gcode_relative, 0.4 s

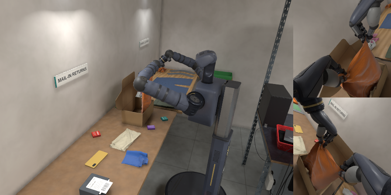R 553 -141 1180, 13 12 -98, 75 63 18, 0, tips 15 47 123, 22 53 127, 2 47 126, -12 47 122, -28 49 109. L 545 10 1159, 17 -5 -99, -95 27 -17, 0, tips 13 -38 125, 21 -50 125, 4 -49 126, -13 -47 122, -28 -49 109. Base. Camera -299 1369 1742, 47 -78 -41, -85 -52 3

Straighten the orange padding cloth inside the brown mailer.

T1 G91 G1 X9.0 Y2.1 Z-11.4 A1.1 B-1.0 C0.2 S0.5
T2 G91 G1 X7.8 Y2.3 Z-10.0 A-0.6 B-1.5 C0.1 S0.0
